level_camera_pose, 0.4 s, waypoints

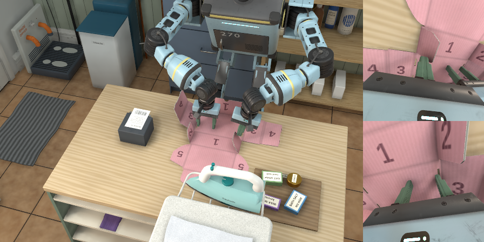R 57 1349 1240, 0 100 -1, -96 0 28, 58. L 194 1309 1152, -20 98 6, -94 -21 27, 0. Base. Camera 1363, -3 73 68, 100 4 0
R514837560500600499404500528058 L549827538480598506406479527000 B500500500

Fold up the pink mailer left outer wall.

R514840560500600500404500527058 L569827543482598506406481527000
